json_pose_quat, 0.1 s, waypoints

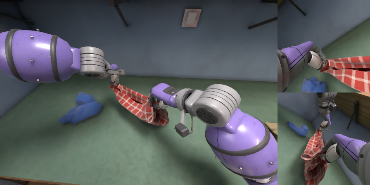R 472 -10 170, 31 18 -93, 63 69 35, 0, tips 16 42 123, 21 57 125, 4 56 124, -13 52 122. L 580 180 172, 16 2 -99, -98 -9 -16, 0, tips 16 -45 122, 21 -58 125, 4 -59 125, -13 -53 121. Base. Head 8 42. Camera 177 12 494, 74 10 -67, 14 -99 0
{"right": {"position": [0.472, -0.010, 0.170], "rotation": [0.115, 0.364, 0.913, 0.143], "gripper": 0.000, "thumb": [0.016, 0.042, 0.123], "index": [0.021, 0.057, 0.125], "middle": [0.004, 0.056, 0.124], "ring": [-0.013, 0.052, 0.122]}, "left": {"position": [0.580, 0.180, 0.172], "rotation": [0.059, -0.736, 0.672, -0.053], "gripper": 0.000, "thumb": [0.016, -0.045, 0.122], "index": [0.021, -0.058, 0.125], "middle": [0.004, -0.059, 0.125], "ring": [-0.013, -0.053, 0.121]}, "base": [0.000, 0.000, 0.000], "head": [0.138, 0.731]}

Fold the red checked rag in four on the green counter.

{"right": {"position": [0.473, -0.021, 0.202], "rotation": [0.119, 0.356, 0.919, 0.122], "thumb": [0.018, 0.059, 0.115], "index": [0.020, 0.046, 0.121], "middle": [0.004, 0.053, 0.123]}, "left": {"position": [0.570, 0.176, 0.202], "rotation": [0.059, -0.668, 0.739, -0.061], "thumb": [0.017, -0.060, 0.115], "index": [0.020, -0.045, 0.120], "middle": [0.005, -0.053, 0.123]}, "head": [0.137, 0.728]}
